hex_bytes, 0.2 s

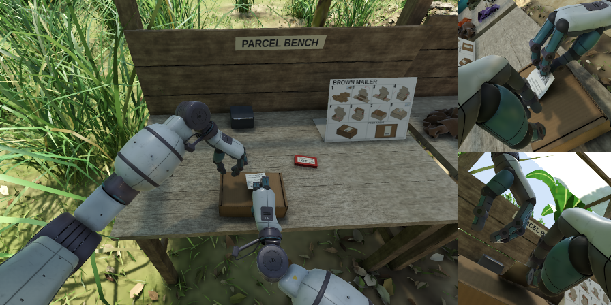R 102 638 447, 3 50 86, 2 -87 50, 0, tips 21 49 152, 29 63 154, 6 67 154. L -1 613 506, -4 100 0, -100 -4 2, 17, tips 21 -39 153, 30 -77 155, 6 -77 155. Base. Head 0 46. Camera 766, 0 72 70, 100 0 0

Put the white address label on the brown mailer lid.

80177E821800800800FFF8008008008008008008008008007CC5C6821800800800DA0800800800800800800800800800800800800800800
